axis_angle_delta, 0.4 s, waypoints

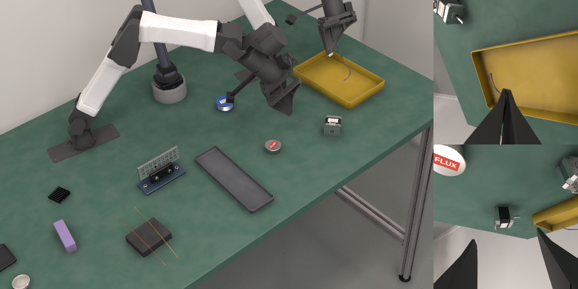R 349 178 112, 25 61 -75, -92 39 0, 75. L 225 406 117, 50 -4 -86, -82 29 -49, 4. Camera 1471 -548 1190, -67 31 -67, 48 87 -8

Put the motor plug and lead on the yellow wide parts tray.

right position: 0.0 0.0 0.0; rotation: 0.75 -0.20 -0.64 0.1; gripper: 7.5
left position: -0.1 0.1 -3.8; rotation: -0.42 0.15 -0.90 0.2; gripper: 0.0
